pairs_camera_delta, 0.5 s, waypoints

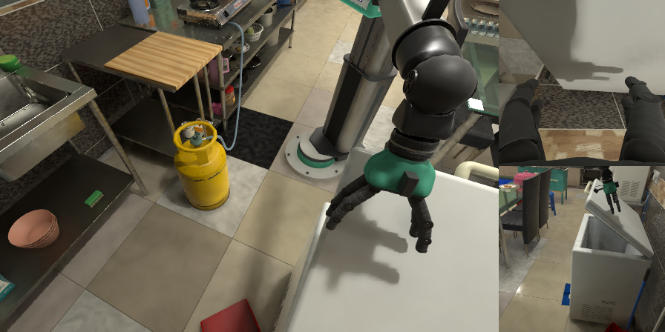R 222 109 440, -9 87 49, 96 21 -19, 126, tips 18 -74 147, 18 74 147, -18 74 147, -18 -74 147. Camera 1482, 0 -63 -78

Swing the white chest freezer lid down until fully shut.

position x=+61 y=+13 z=-10 rotation rx=+1.0 ry=-4.5 rz=-4.7 ring ring_x=+0 ring_y=+0 ring_z=+0
